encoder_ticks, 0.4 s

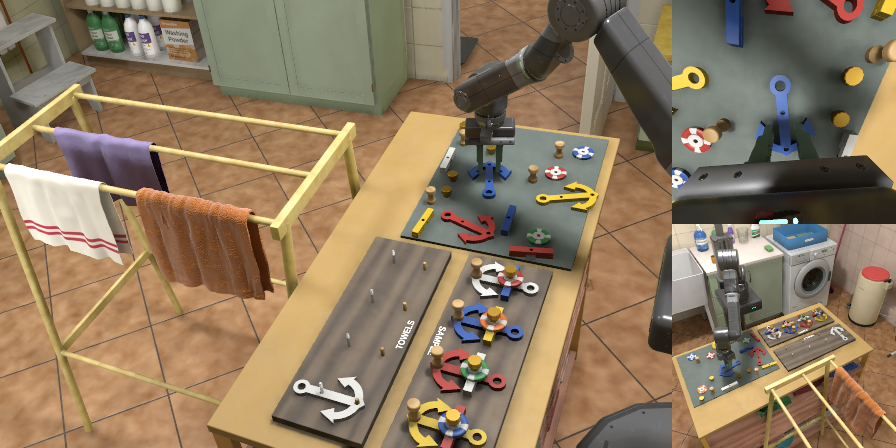R joints 23 58 70 0 52 -128, 581 -287 51, 0 0 -100, 96 26 0, 30. Torso joints 537. Base. Camera 199 1127 1109, 39 -67 -64, -90 -41 -12
2305,2708,2848,2048,2636,593,30,537,0,0,2048

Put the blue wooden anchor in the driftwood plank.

2303,2707,2851,2048,2634,596,30,537,0,0,2048
